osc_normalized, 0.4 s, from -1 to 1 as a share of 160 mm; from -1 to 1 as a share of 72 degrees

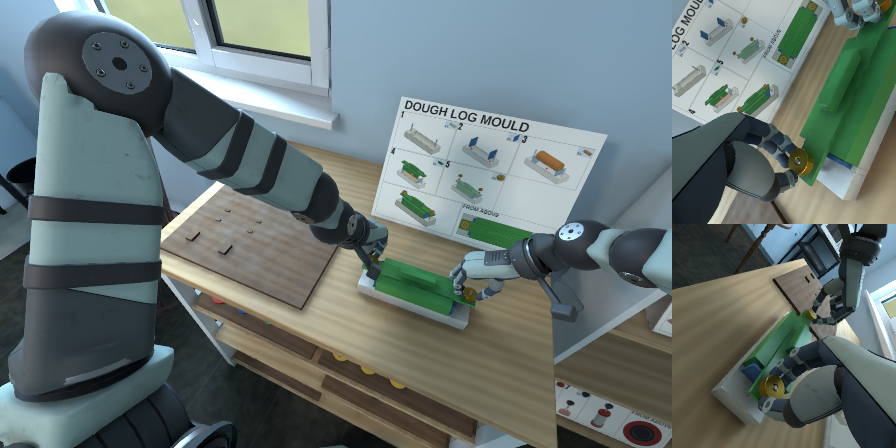R 493 -73 901, 0 0 -100, -1 100 0, 19, tips 12 20 104, 20 52 105, 5 51 105, -9 37 47. L 494 123 903, 1 0 -100, -95 32 -1, 7, tips 4 -30 102, 19 -52 105, 5 -46 103, -9 -36 47. Base. Head 24 47. Camera 128 34 1400, 62 28 -73, 41 -91 0

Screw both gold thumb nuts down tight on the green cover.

[0.000, 0.000, 0.000, 0.000, 0.000, 0.000, 0.91, 0.000, 0.006, 0.000, -0.002, -0.006, 0.000, 0.000, -0.007, -0.001, 0.000, 0.000, 0.000, 0.004, 0.013, 0.002, 0.003, -0.001, -0.001, 1.00, 0.000, -0.009, 0.003, -0.001, 0.012, 0.003, 0.001, 0.016, 0.002, 0.000, 0.000, 0.000, 0.000, 0.000, 0.000, 0.000, 0.000]
